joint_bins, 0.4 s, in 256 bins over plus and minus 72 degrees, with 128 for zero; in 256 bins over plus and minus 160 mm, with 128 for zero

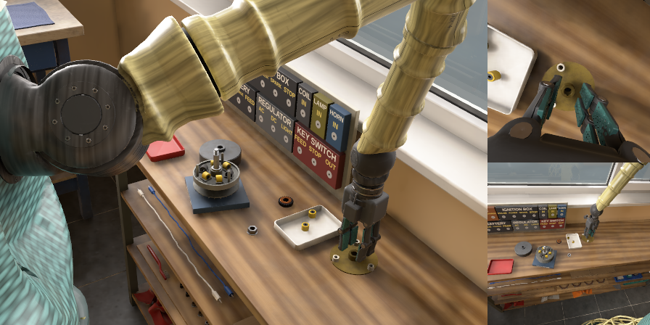R joints 144 59 -28 111 -76 -20 -119, 424 -672 39, 0 1 -100, -74 -67 0, 36. Torso joints 770. Base. Camera -564 -397 898, 84 -2 -55, -1 -100 2

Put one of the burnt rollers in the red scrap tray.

148 116 118 138 144 121 130 42 128 128 128 128
